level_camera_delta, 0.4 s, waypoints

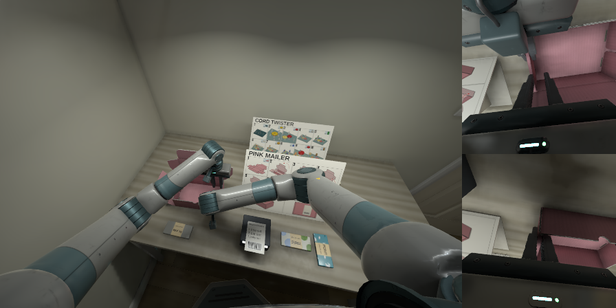R -56 772 405, 7 86 50, -99 0 15, 9. L -66 721 457, 1 100 7, -99 0 15, 26. Base. Camera 807, 0 73 68, 100 0 0

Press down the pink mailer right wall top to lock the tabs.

R501512500499500500498 L500510501500500500501 B500500500
